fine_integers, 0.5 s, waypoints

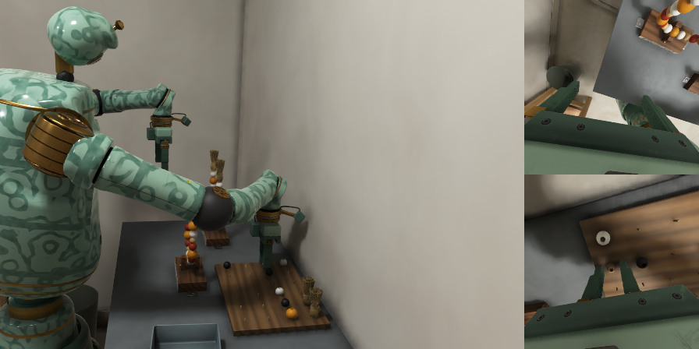R 574 -78 33, 0 0 -100, -13 -99 0, 29. L 360 333 214, 0 -1 -100, 1 -100 1, 110. Base. Camera 123 -1173 583, 35 90 -25, 94 -35 6
57416,-7820,3311,31350,-2016,-51,2875,36005,33253,21443,31348,109,-4,11000,0,0,0

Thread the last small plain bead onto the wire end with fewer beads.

57429,-7822,3070,31347,-2017,-22,0,35988,33241,21456,31417,-1,-6,11000,48,47,0
